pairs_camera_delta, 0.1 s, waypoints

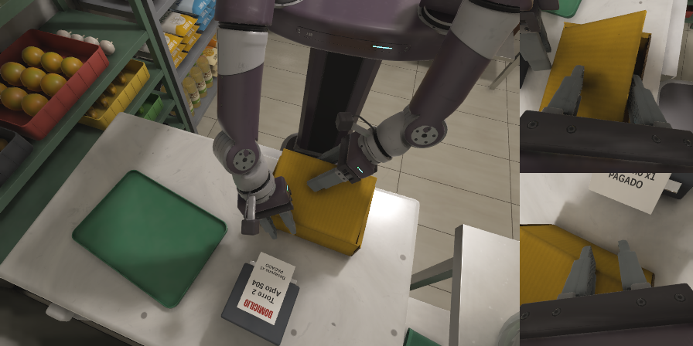R 47 117 618, 38 69 62, -92 31 23, 31. L 125 2 633, -66 38 65, 28 -68 68, 56. Base. Camera 682, -3 -49 -87

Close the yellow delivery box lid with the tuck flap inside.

R: position x=+0 y=+0 z=+1 rotation rx=+0.3 ry=+0.3 rz=-0.3 grip=+1 | L: position x=+6 y=-3 z=+16 rotation rx=+7.0 ry=-0.6 rz=-9.4 grip=-2 | base forward=+1 left=+1 turn_left=+0.0
